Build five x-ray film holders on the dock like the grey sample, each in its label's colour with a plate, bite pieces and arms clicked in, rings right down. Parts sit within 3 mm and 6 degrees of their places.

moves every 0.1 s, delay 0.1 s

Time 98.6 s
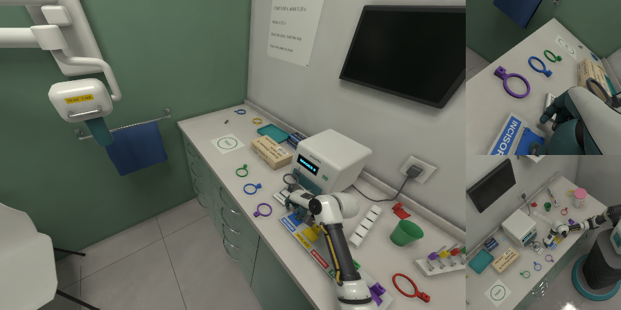C540 R559659354494599509449489585018t515523624i515569625m506543574r490540566l479539559e569632253

hold
R499513501t500500501
hold
Rt499500502
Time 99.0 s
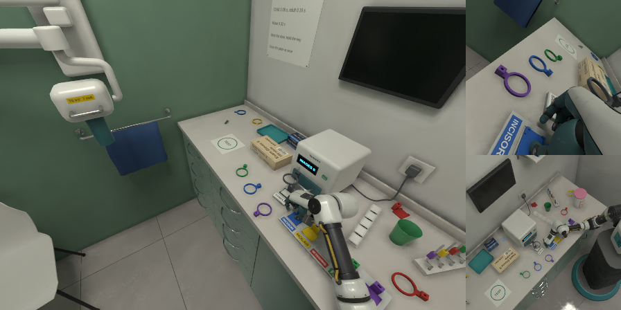C539 R559659355495599509449489585017t516524623i515569625m506543574r490540566l479539559e569632255

R498512500
R498505499
R499496499500501501500
R503481495500504502500t499501500
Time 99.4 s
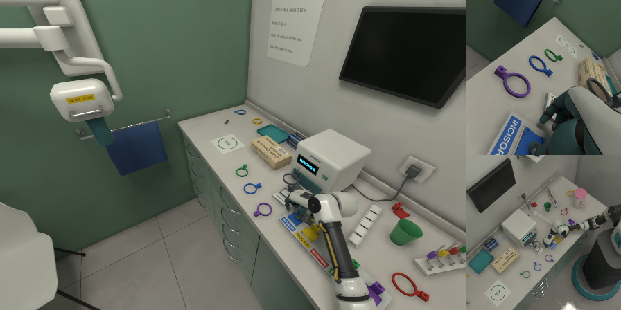C539 R559659354494600508449490586017t515524625i515569625m506543574r490540566l479539559e569632255

R509467490499508503500
R524466485497516505500t500500499
R538472484495523507500
R549482489496526506500
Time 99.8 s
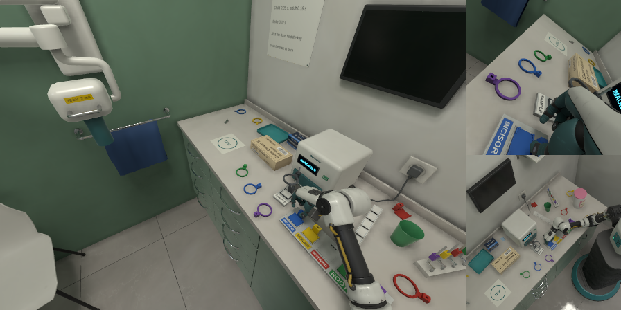C540 R566648349490599506465491593016t514525625i515569625m506543574r490540566l479539559e584627248

R554490496497526505500
R554496503497524504500
R553498506498522504500
R555499506499521503500
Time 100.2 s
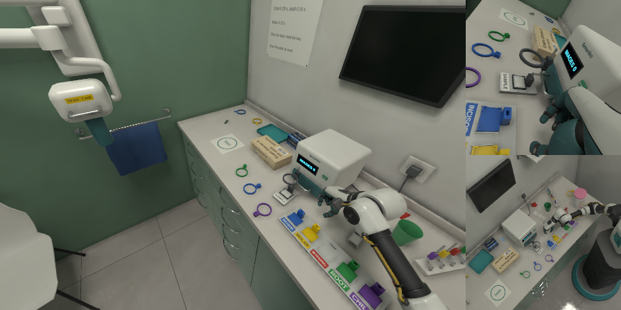C540 R587644348485599506500494600017t514524624i515569625m506543574r490540566l479539559e601615243

R555500505500521502500
R555500504501522502500
R555501503501522503500
R555501503501523504500
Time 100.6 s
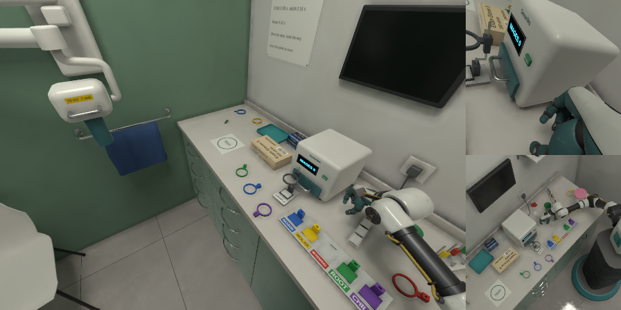C540 R611645350483598511531495595017t514524624i515569625m506543574r490540566l479539559e610605241

R554501503502524504500
R555502502502525505500
R555503501503525505500
R555503502504525505500
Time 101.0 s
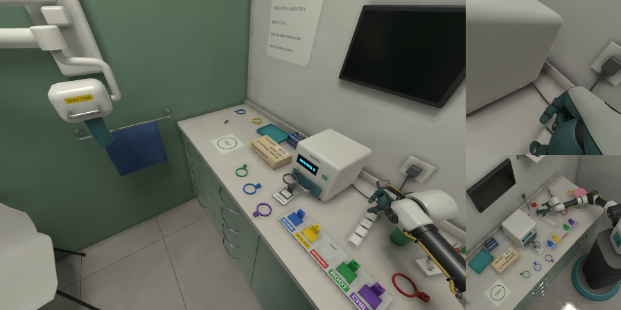C540 R631646351481596518558496582017t514524624i515569625m506543574r490540566l479539559e612602242

R553502502504524505500
R553502501505524506500
R552502500505522505500
R545504499505519504500
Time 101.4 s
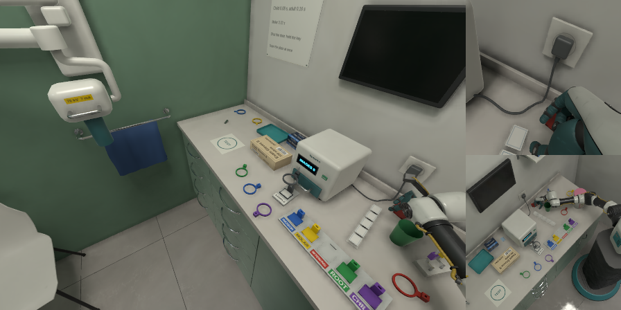C540 R654647353481593531582498557017t514524624i515569625m506543574r490540566l479539559e611602248

R535505498504515503500
R523506498503510501500
R514507498502506500500
R505505499
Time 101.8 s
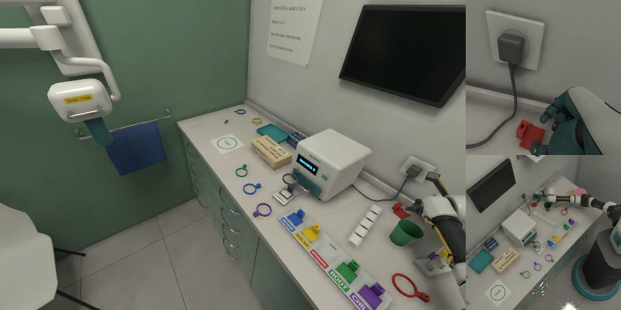C540 R671650352484590541593500536017t514524624i515569625m506543574r490540566l479539559e608602257

hold
hold
hold
hold
